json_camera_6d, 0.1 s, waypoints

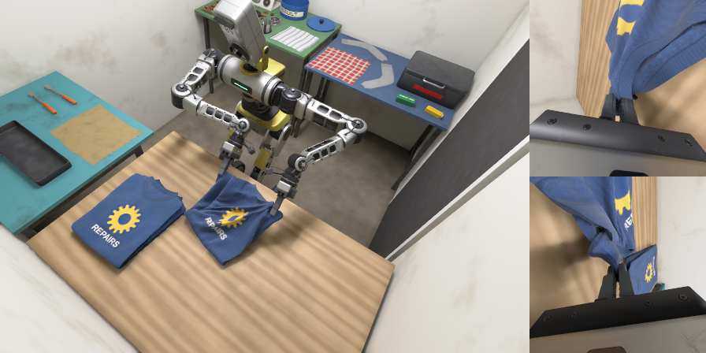R -175 -18 1163, -43 90 6, -24 -5 -97, 7. L 35 135 1072, -43 90 6, 23 5 97, 8. Base. Camera 1841, 8 -59 -80
{"right": {"position": [-0.175, -0.018, 1.163], "rotation": [0.872, 0.429, -0.236, -0.236, -0.053, -0.970], "gripper": 0.007}, "left": {"position": [0.035, 0.135, 1.072], "rotation": [-0.873, -0.430, 0.229, 0.232, 0.047, 0.972], "gripper": 0.008}, "base": [0.000, 0.000, 0.000]}

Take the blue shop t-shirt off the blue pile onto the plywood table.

{"right": {"position": [-0.175, -0.019, 1.163], "rotation": [0.869, 0.432, -0.241, -0.239, -0.061, -0.969], "gripper": 0.006}, "left": {"position": [0.035, 0.134, 1.071], "rotation": [-0.874, -0.430, 0.228, 0.230, 0.048, 0.972], "gripper": 0.007}, "base": [-0.047, 0.000, 0.000]}
